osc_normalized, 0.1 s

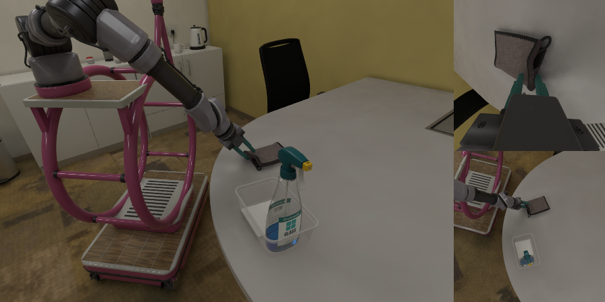R 254 596 25, -41 46 -79, 52 -59 -62, 24. Camera 1045 665 515, -84 -16 -51, -16 99 -5

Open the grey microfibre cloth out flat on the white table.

[0.016, -0.019, 0.021, 0.000, 0.000, 0.000, 0.40]
